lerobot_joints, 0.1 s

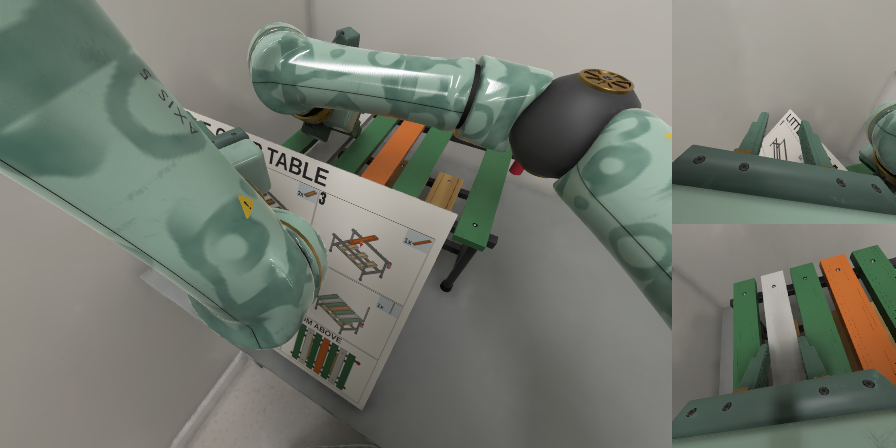R joints 105 3 -88 77 93 -129 -34, 653 -37 176, 59 -37 -72, -53 -85 0, 39. L joints 162 -10 -132 138 127 -134 34, 461 164 293, 81 58 1, 58 -81 1, 43. Torso joints 211. Base. Camera 201 -3 457, 63 -3 -78, -4 -100 0
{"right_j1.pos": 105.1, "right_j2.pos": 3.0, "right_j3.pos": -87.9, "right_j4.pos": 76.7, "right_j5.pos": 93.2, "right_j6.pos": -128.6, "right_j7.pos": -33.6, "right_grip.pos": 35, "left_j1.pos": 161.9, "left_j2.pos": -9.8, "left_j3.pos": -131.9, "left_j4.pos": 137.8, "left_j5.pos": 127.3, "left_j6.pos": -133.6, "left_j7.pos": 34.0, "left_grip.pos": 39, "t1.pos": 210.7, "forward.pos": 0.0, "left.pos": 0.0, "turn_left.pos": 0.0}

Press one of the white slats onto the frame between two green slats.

{"right_j1.pos": 105.1, "right_j2.pos": 3.1, "right_j3.pos": -87.7, "right_j4.pos": 76.7, "right_j5.pos": 93.5, "right_j6.pos": -128.7, "right_j7.pos": -33.7, "right_grip.pos": 26, "left_j1.pos": 161.8, "left_j2.pos": -10.0, "left_j3.pos": -131.9, "left_j4.pos": 137.8, "left_j5.pos": 127.4, "left_j6.pos": -133.5, "left_j7.pos": 34.2, "left_grip.pos": 39, "t1.pos": 211.4, "forward.pos": 0.1, "left.pos": 0.0, "turn_left.pos": 0.0}
